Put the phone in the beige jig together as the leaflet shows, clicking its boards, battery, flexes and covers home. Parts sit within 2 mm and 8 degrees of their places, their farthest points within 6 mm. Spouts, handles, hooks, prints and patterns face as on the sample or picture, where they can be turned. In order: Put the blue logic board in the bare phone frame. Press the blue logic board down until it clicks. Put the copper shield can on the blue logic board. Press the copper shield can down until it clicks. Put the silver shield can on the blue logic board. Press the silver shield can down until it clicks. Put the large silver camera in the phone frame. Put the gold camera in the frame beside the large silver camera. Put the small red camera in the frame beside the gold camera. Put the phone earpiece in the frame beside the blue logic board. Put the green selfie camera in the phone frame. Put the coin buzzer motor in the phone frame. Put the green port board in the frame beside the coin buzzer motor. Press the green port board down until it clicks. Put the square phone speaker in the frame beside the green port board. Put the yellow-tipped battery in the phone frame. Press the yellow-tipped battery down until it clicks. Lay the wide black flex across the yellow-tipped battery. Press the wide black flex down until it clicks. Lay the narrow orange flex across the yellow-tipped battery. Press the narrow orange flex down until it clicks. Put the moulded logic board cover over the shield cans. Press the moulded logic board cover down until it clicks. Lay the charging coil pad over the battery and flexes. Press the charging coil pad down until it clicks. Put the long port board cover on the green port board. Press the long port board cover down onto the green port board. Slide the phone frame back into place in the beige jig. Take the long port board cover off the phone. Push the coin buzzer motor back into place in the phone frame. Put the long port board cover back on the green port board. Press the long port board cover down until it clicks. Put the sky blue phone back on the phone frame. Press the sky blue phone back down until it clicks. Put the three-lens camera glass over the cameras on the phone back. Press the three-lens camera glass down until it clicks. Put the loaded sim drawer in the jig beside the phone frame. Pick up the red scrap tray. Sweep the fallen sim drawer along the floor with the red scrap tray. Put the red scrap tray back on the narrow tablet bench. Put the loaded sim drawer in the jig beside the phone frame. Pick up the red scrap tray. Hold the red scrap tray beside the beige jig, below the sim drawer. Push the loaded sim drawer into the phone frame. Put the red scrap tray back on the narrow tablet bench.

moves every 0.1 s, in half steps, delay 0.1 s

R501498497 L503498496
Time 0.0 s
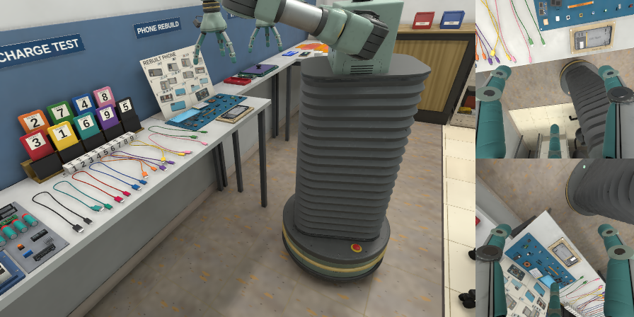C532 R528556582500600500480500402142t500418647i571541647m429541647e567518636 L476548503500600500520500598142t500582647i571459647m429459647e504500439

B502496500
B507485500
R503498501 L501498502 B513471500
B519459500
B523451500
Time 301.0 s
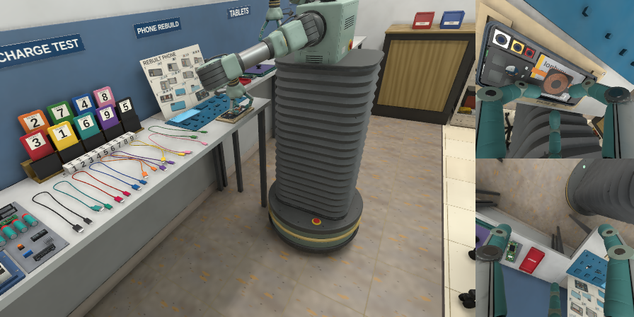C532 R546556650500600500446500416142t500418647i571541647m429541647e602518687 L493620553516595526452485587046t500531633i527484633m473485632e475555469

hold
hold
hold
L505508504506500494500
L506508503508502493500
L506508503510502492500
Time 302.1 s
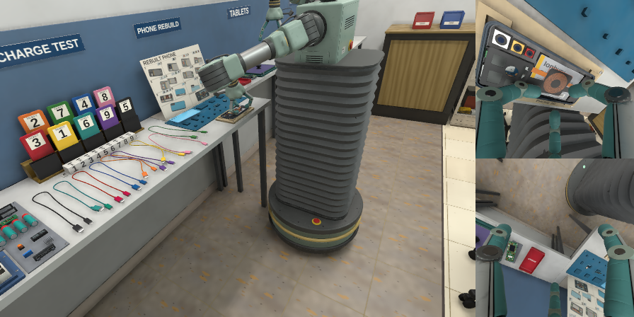C532 R546556650500600500446500416142t500418647i571541647m429541647e602518687 L493620553518594529452482586046t500531633i527484633m473485632e476555466

L505508504510502492500
L505508504511500492500
L505510504512500493500
hold
L507510505
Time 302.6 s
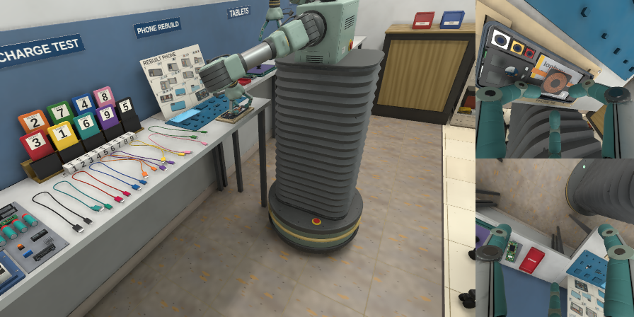C532 R546556650500600500446500416142t500418647i571541647m429541647e602518687 L493619552520593532451481585046t500531633i526484632m473485632e477555464

hold
hold
L507510505510502492500i497506500
L507510505511502492500
L507510505511500492500
L506512506511500492500
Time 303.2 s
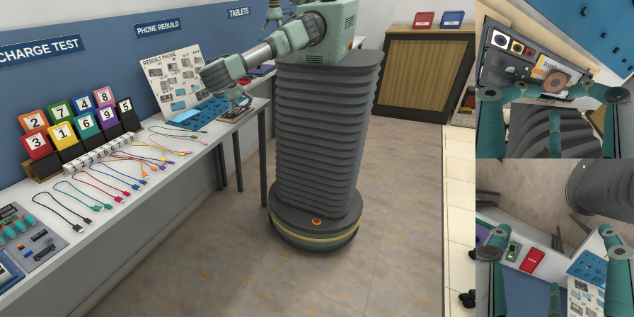C532 R546556650500600500446500416142t500418647i571541647m429541647e602518687 L493619552521592533452480585046t500531633i526484633m473485632e478555463

L506512506
hold
L508512507509502495500
hold
hold
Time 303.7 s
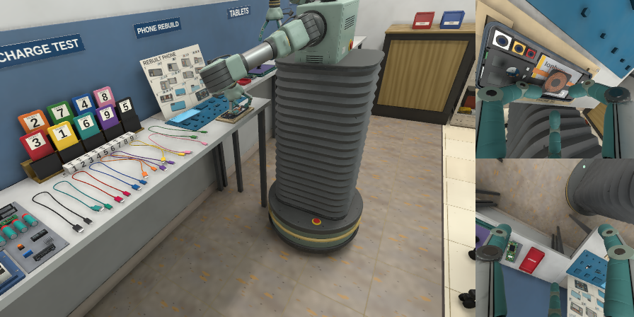C532 R546556650500600500446500416142t500418647i571541647m429541647e602518687 L493619552522591536451479584045t500531633i526485632m473485632e479555462

L508512507502502499500i498504501
L508512507495502503500i499504501
L509510509489502506500
L507508508488502507500
L506506506486502508500
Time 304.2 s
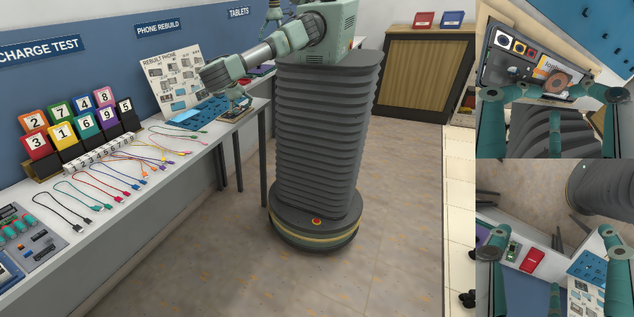C532 R546556650500600500446500416142t500418647i571541647m429541647e602518687 L493619552520593532451481585045t500531633i525486632m473485632e477555465

L505506504485500510500
L505506504485500510500i499503500e481496540
L504506503485502510500
L502504504483502511500
L501504502483500511500i500502500
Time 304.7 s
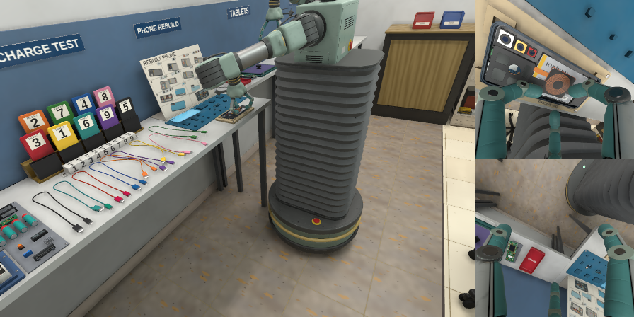C532 R546556650500600500446500416142t500418647i571541647m429541647e602518688 L493621552511598518453489588045t500531633i526486633m473485632e473554473

L499502498489500508500
L497500495i501501500
L496500493
L498498492498500501500i502500500
L498496492i502499500
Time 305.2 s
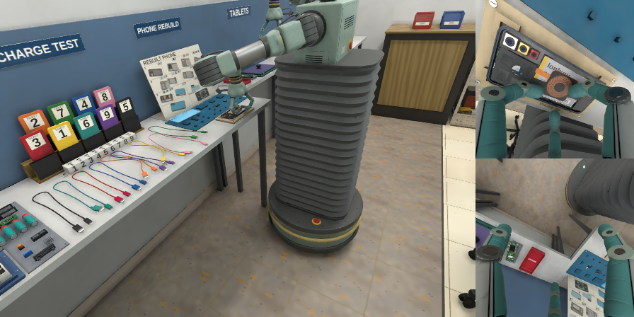C532 R546556650500600500446500416142t500418647i571541647m429541647e602518688 L492622552506599510453494588044t500531633i525487633m473485632e471554478

L499494494i503498500
Li501498500
Li500498500
hold
hold
hold
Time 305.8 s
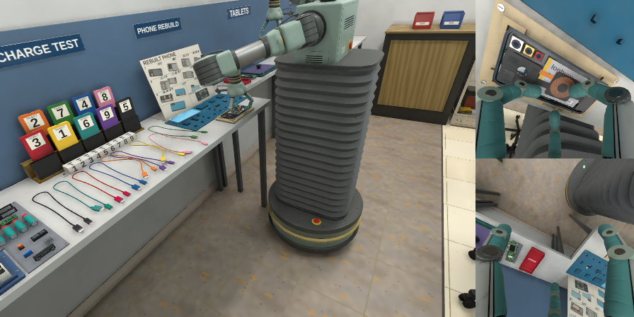C532 R546556650500600500446500416142t500418647i571541647m429541647e602518687 L492621551506599509453495588046t500531633i527485633m473485632e471553478

L502480499500502500500t500504504i508495509m492495509
L501462502504506498500t500512512i512493514m488493514
L498454508511514494500t500513513
L495462512517524489500t500509508
L494474515520530482500
L495478516522532481500
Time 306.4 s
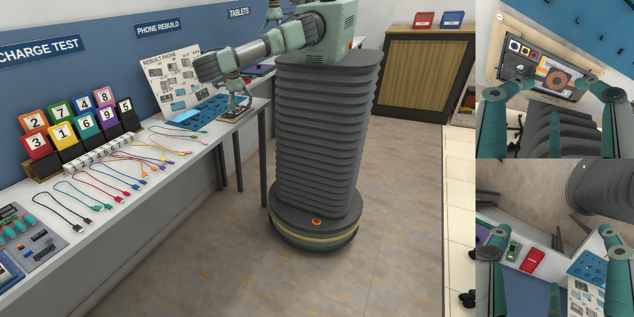C532 R546556650500600500446500416142t500418647i571541647m429541647e602518687 L491615552510599514461491592073t500544647i539478646m461478646e471550475

L495482516519532480500
L495484516519532480500
L495492516518532479500
L493496517518532479500
L494500519515532478500
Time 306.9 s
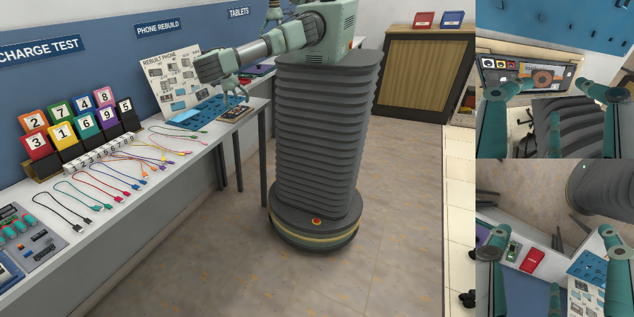C532 R546556650500600500446500416142t500418647i571541647m429541647e602518687 L490611556531592523483481597074t500545646i539478647m461478646e472549472

L494500519514532476500
L495500516513528477500
L496500514511524483500
L499498507506514490500
hold
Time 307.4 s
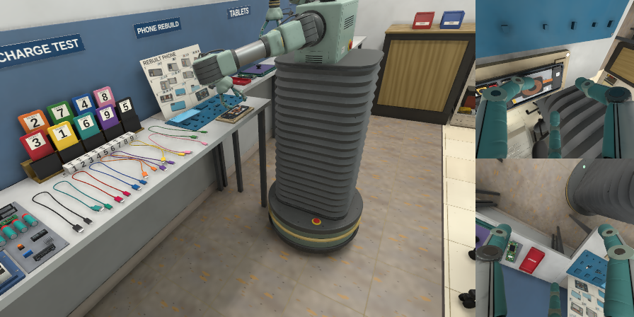C532 R546556650500600500446500416142t500418647i571541647m429541647e602518687 L489611560552582523502471596074t500545646i539478647m461478646e471552478

hold
hold
hold
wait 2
L502504499
L502508499503500501500
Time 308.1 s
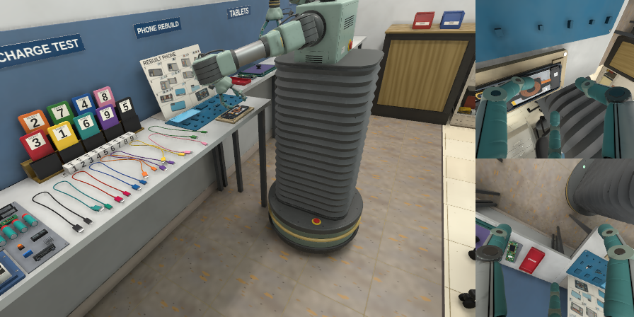C532 R546556650500600500446500416142t500418647i571541647m429541647e602518687 L489611561554581523504471595074t500545646i539478647m461478646e470553479

L501510497
L501508497503500501500
hold
hold
hold
L506500499i502499500
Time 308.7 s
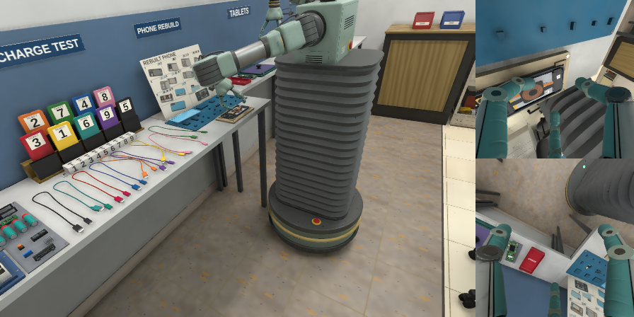C532 R546556650500600500446500416142t500418647i571541647m429541647e602518688 L489613561554581524504469595073t500545646i538478646m461478646e471554478

L508500498
L510500497
L510500497
L511500499i501498501
L511500499
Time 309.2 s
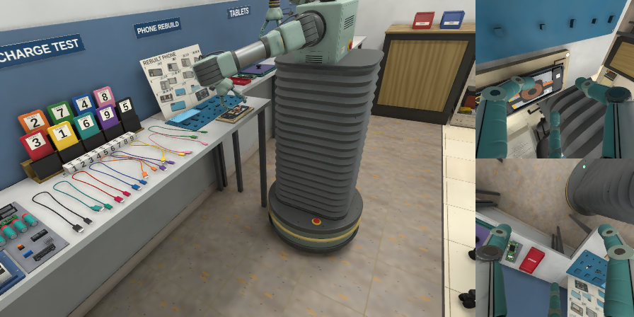C532 R546556650500600500446500416142t500418647i571541647m429541647e602518688 L490613560553581524504469595074t500545646i539479646m461478646e471554478

L511500496
L511502496
Li501497501
hold
hold
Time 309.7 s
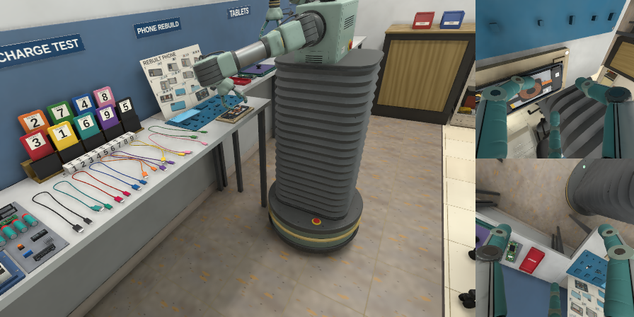C532 R546556650500600500446500416142t500418647i571541647m429541647e602518688 L491613560553581524504469595074t500545646i539479646m461478646e471554477

hold
Li501496501
hold
hold
hold
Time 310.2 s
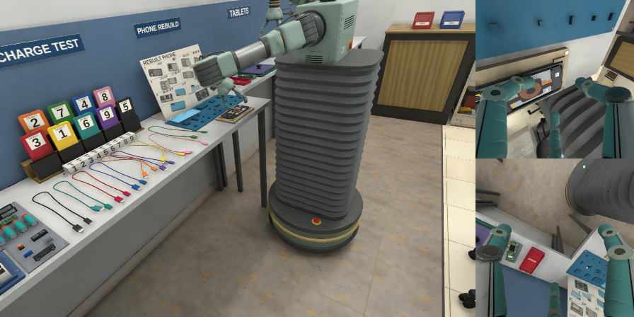C532 R546556650500600500446500416142t500418647i571541647m429541647e602518688 L491613560553581524505469595074t500545646i539479646m461478646e471554477

Li501495501
hold
L506502499495500496500i500495502
L504502500491500496500
L505502502488500495500
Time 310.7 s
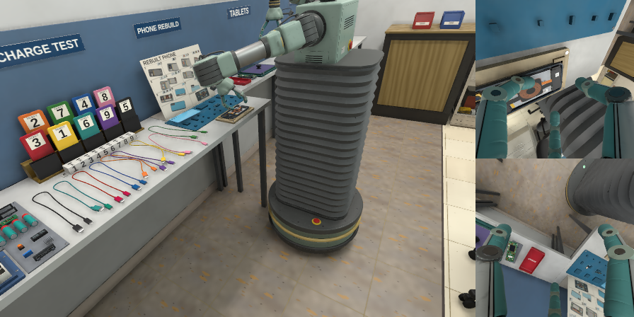C532 R546556650500600500446500416142t500418647i571541647m429541647e602518688 L491613560553581523505470595074t500545646i539478647m461478646e471554478

L505504502489500492500i501494501
L505504502489500492500
L505504502489500492500
L507504501489500492500
L506504499492498493500
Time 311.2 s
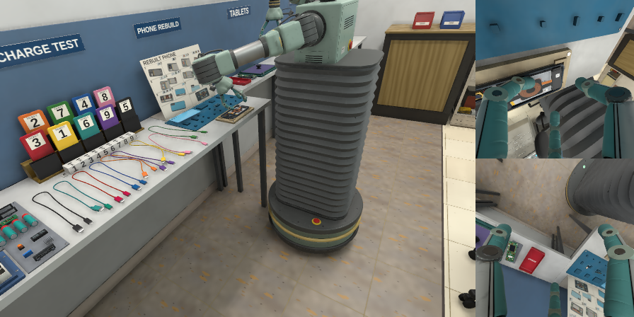C532 R546556650500600500446500416142t500418647i571541647m429541647e602518688 L490613561556581516504478597073t500545646i539478647m461478646e469553482

Li501494500
hold
L508504498498500496500i502493500
hold
L507502496
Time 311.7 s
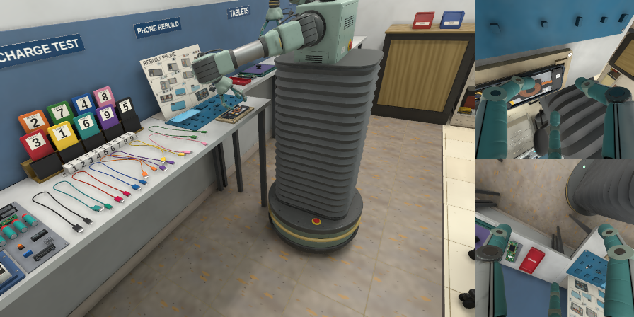C532 R546556650500600500446500416142t500418647i571541647m429541647e602518688 L490613561557581514503480598074t500545646i539478646m461478646e469553484

hold
Li502493501
L507502496495500496500
L506504499493500495500i502492502
L504504500489498492500
L504504500487498493500i501492502
L507506501486498492500
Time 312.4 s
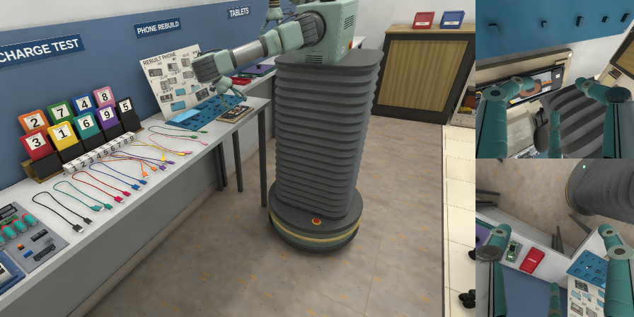C532 R546556650500600500446500416142t500418647i571541647m429541647e602518687 L490613562558581511504484599074t500545646i539478646m461478646e468553486

L507506501486500492500
L506506499489500492500
L508506498i503492501
hold
Li503492501
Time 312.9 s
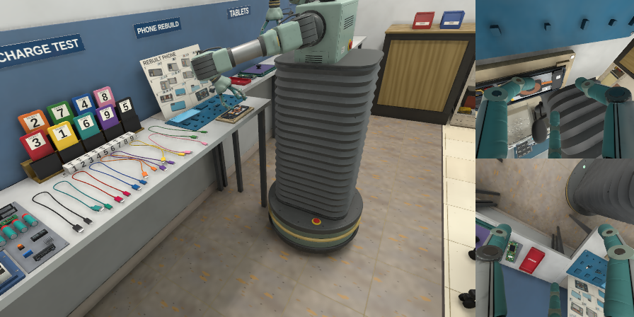C532 R546556650500600500446500416142t500418647i571541647m429541647e602518688 L490613562560580505503491600073t500545646i538478647m461478646e467552491

Li504492501
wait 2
L507506496494498494500
L508508498489498492500
L506508499486498492500
L507508501486500492500i505492501
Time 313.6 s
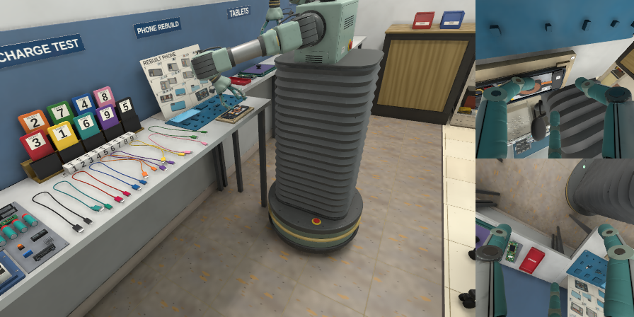C532 R546556650500600500446500416142t500418647i571541647m429541647e602518688 L490613563561579502503495600073t500545646i538478646m461478646e467552493

L508508498488500491500
L508508498488498491500
L508508498492498493500i506492502
hold
hold
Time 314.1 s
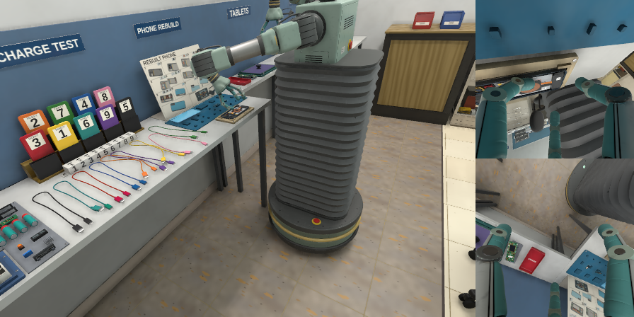C532 R546556650500600500446500416142t500418647i571541647m429541647e602518687 L489614564564577496502503600073t500545646i538477646m461478646e466552498

L510506492i507492502
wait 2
L509508495494500494500i508492502
L508508498491500491500
L508510498488498491500
L508510498486498492500i508492502
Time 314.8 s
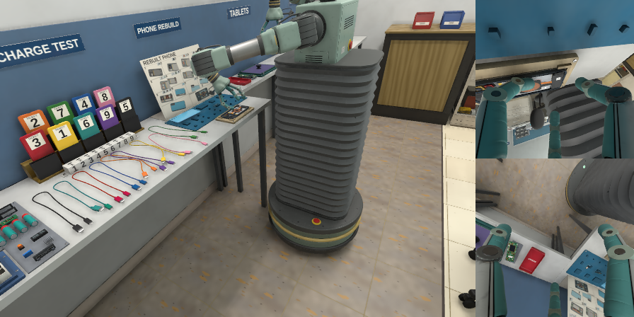C532 R546556650500600500446500416142t500418647i571541647m429541647e602518688 L489614564565576493503506600073t500545646i538477646m461478646e466551500

L508510498486498492500i509493502
L508510498489498492500
L507510496493498492500
Li510493502
hold
